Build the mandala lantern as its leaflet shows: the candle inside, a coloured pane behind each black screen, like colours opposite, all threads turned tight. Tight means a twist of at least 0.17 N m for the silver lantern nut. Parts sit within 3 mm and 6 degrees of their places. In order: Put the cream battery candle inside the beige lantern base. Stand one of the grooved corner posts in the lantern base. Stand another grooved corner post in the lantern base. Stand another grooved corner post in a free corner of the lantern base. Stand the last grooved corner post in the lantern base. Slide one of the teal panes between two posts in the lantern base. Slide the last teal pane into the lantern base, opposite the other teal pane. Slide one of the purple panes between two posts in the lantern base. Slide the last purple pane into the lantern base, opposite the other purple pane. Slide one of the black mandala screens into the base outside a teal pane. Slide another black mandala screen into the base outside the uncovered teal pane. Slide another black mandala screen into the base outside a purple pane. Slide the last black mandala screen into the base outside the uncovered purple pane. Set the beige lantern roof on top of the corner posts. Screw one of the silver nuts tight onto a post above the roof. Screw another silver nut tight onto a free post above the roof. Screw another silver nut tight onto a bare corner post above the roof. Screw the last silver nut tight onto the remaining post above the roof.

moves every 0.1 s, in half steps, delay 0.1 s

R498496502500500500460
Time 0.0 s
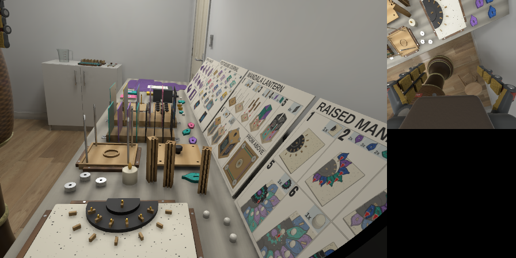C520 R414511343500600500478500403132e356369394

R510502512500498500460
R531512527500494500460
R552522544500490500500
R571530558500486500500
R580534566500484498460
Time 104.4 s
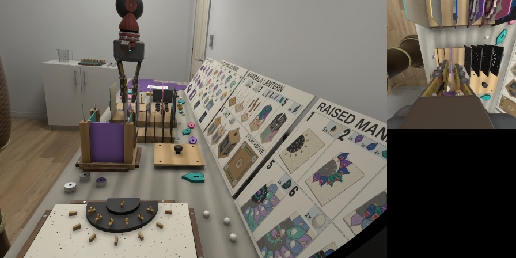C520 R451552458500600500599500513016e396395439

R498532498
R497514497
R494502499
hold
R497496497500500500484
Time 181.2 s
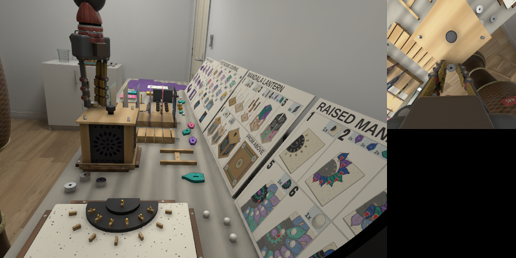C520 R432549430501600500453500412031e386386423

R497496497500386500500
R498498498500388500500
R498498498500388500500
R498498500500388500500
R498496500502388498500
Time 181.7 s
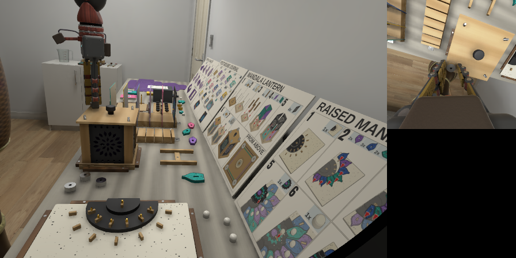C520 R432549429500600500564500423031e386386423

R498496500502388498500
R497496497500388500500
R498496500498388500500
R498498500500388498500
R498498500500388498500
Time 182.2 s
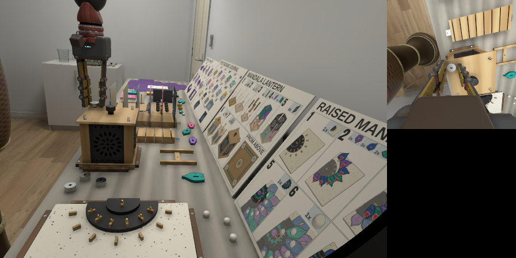C520 R433549430500600500598500518031e386386423

R496496499500394500483
R496496499500434500500
R498496500500478500500
hold
hold
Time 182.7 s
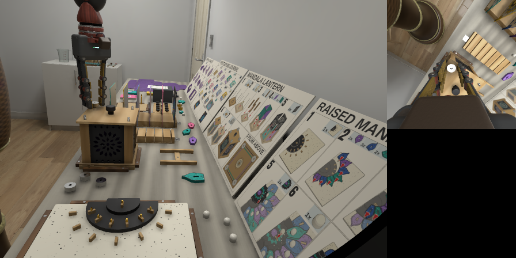C520 R432549430500600500570500572025e386386423

R498498498
hold
hold
R498498498500508500500
R498498498500546500500
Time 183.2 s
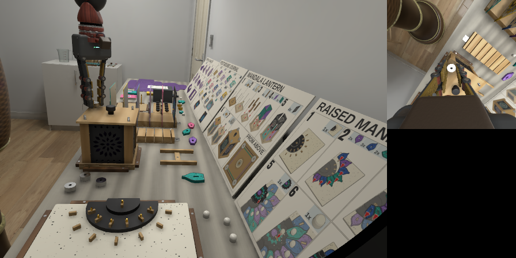C520 R432549430500600500570500571022e386386423

R498498498500590500500
R498498498500610500500
R498498498500612500500
R498498498500612500500
R498498498500614500500
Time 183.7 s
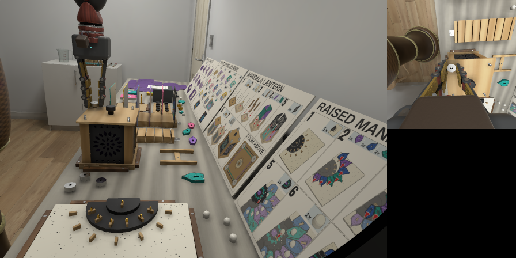C520 R432549430500600500600500492022e386386423

R499498496500614500500
R497498495500612500500
R497498497500612500500
R497498497500614500500
R497498497500614500500
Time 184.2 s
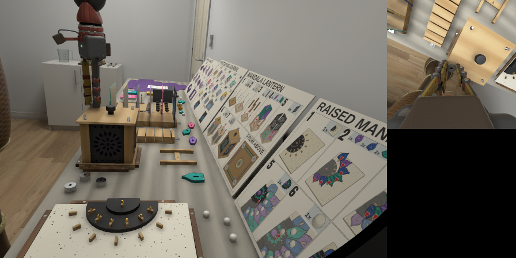C520 R432549430501600500541500409022e386386423

R497498497500612500500
R497498497500612500500
R497498497500612500500
R497498497500612500500
R497498497500612500500
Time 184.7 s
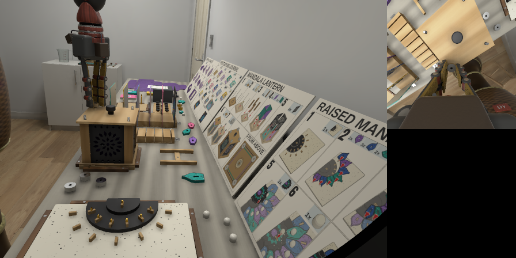C520 R432549430501600500448501414022e386386423

R497498497500612500500
R497498497500612500500
R497498497502614500500
R496498499502614500500
R496498499500612500500
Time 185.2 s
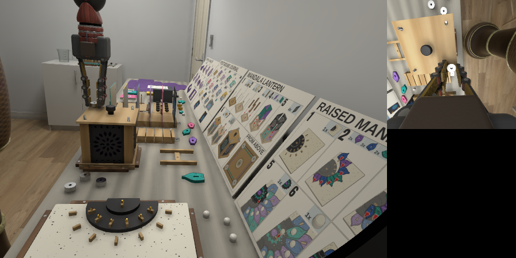C520 R432549430501600501401501515022e386386423

R496498499500612502500
R496498499500612502500
R496498499500604500510
R496498499500566500509
hold
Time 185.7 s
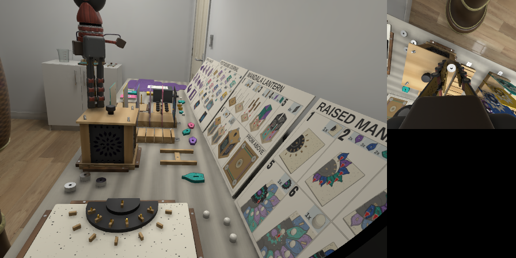C520 R432549430501600500458500591022e386386423

hold
R498496500500500500500
hold
Re518502500
R498498498
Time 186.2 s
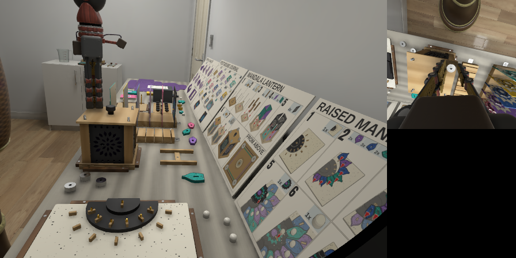C520 R432549430501600500462500593031e386385423

hold
hold
hold
R496496499500452500500
R497496497500406500500
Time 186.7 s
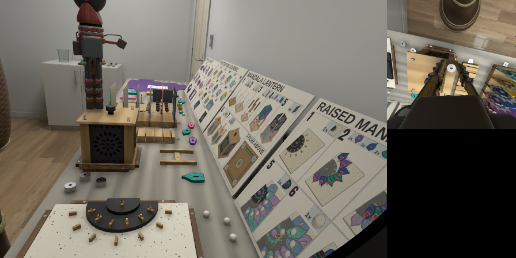C520 R432550430501600500458500591031e387385423

R498496498500390500500
R498498498500388500500
R497498497502386500500
R497496497502388500500
R498496498500388498500
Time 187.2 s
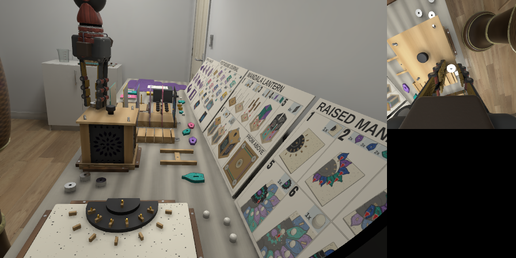C520 R432549430500600501400500498031e387386423

R498496500500388498500
R496496499500388500500
R498496498500386500500
R498498498500386500500
R498498498500388500500
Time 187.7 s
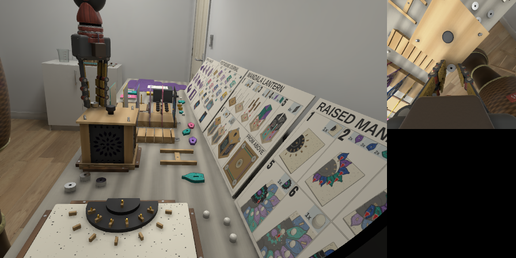C520 R432549430501600500445501417031e386385423

R498496498500388500500
R498496498500388500500
R498496500500388498500
R498498500500388498500
R498498498500388500500
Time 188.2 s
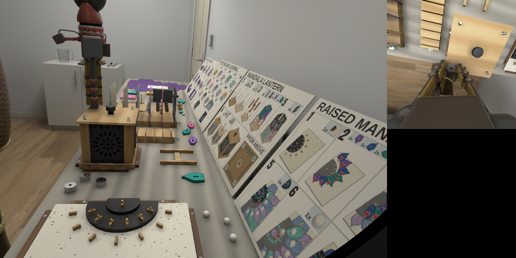C520 R432549430501600500555500417031e386386423

R498496498500388500500
R498496500500388500500
R496496499500388500500
R496498499500388500500
R498498500500388498500
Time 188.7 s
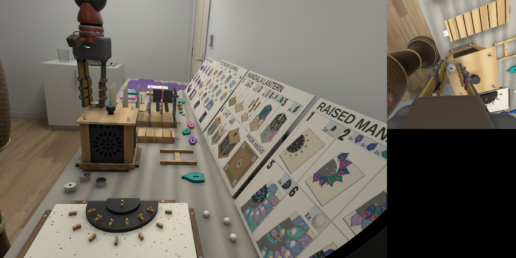C520 R433549430500600500600500497031e386386423

R498496500500386498500
R496496499500394500483
R496496499500436500500
R498498498500478500500
hold
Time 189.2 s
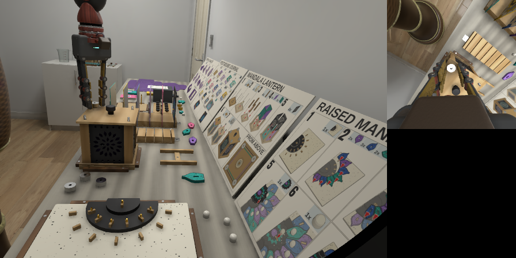C520 R433549430501600500570500572026e386386423

hold
R496496499
hold
hold
R496496499500508500500
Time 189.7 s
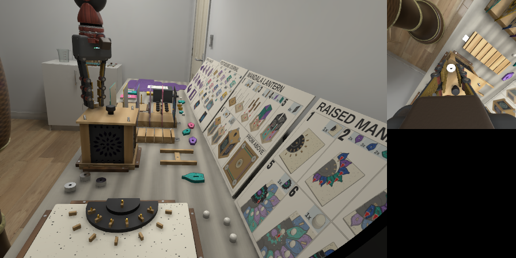C520 R433549430501600500570500572022e386386423

R496496499500548500490
R496496499500590500500
R496496499500608500500
R497496497500612500500
R498496498502612500500
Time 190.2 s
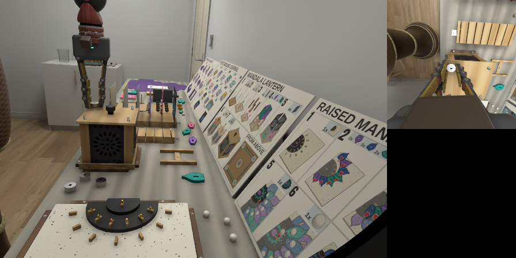C520 R432550430501600500599499513022e386386423

R498496498502612500500
R498496498500612500500
R498496498500612500500
R498496498500614500500
R498496498500614500500
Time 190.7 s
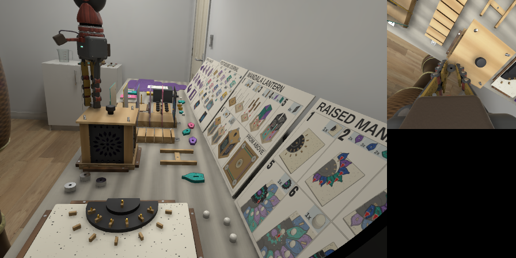C520 R432550429500600500550500413022e386386423

R498496498500612500500
R498496498500612500500
R498496498500612500500
R498496498500612500500
R498496498500612500500
